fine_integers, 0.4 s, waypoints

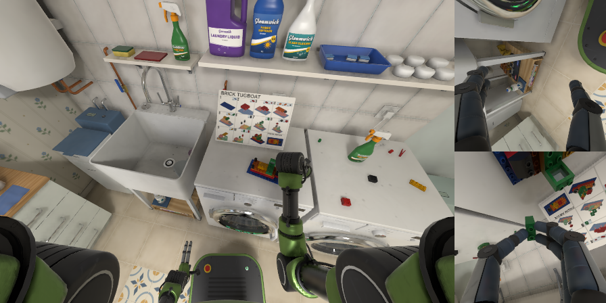R 529 -313 991, 73 -23 -64, 55 76 36, 9, tips 0 -12 144, 12 14 146, -12 14 146. L 202 220 512, 72 0 -69, -69 0 -72, 126, tips 0 75 145, 12 -74 147, -12 -74 147. Base. Head 0 52. Camera 106 0 1595, 62 0 -78, 0 -100 0
52908,-31342,99066,8704,20988,951,923,0,-1190,14440,1152,1446,14587,-1151,1441,14594,20200,22009,51169,-17463,17487,-7404,12610,0,7514,14545,1151,-7406,14655,-1152,-7406,14655,0,0,0,11,8993

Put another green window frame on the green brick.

52910,-30488,99095,2836,26454,-2395,0,0,1010,13440,1151,-854,13387,-1151,-820,13515,20201,21999,51168,-17470,17492,-7398,12610,0,7519,14543,1152,-7410,14652,-1151,-7410,14652,-3,3,2,17,8994
